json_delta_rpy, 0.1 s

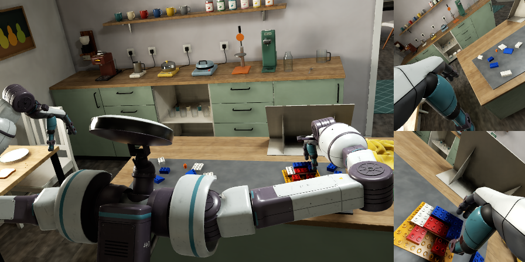R 771 -506 80, 1 0 -100, 97 23 1, 70, tips 21 12 153, 34 103 155, 9 103 154. L 361 459 395, 0 0 -100, -100 1 0, 119, tips 21 14 152, 30 -130 154, 6 -130 154. Base. Camera -707 -503 962, 85 31 -42, 28 -95 -13

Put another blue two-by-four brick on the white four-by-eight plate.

{"right": {"position": {"x": -7.2, "y": 4.5, "z": 9.3}, "rotation": {"roll": 0.0, "pitch": 0.0, "yaw": -1.3}}}
